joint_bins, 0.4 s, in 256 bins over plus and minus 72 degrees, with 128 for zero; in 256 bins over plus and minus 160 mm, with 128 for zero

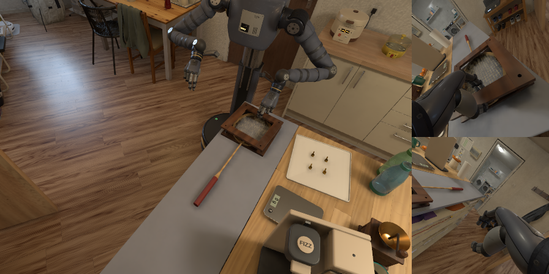R joints 27 44 -46 129 9 -66 50, 509 -130 163, 36 10 -93, 90 24 38, 42, tips 15 18 124, 24 75 126, 6 75 126, -10 40 66, -22 39 59. L joints -12 51 -19 135 15 -67 43, 387 247 56, 4 0 -100, -100 9 -4, 33, tips 13 -23 124, 24 -71 125, 6 -72 125, -10 -43 56, -22 -41 51. Torso joints 835. Base. Camera 1412 364 967, -59 -26 -76, -47 88 7

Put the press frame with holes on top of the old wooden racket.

128 128 128 128 128 128 128 111 128 128 128 128 128 128 128 128 128 128 128 128 128 128 128 128 126 128 128 125 126 130 49 128 128 128 128 128 128 128 128 128 128 128 128 128 128 128 128 128 128 128
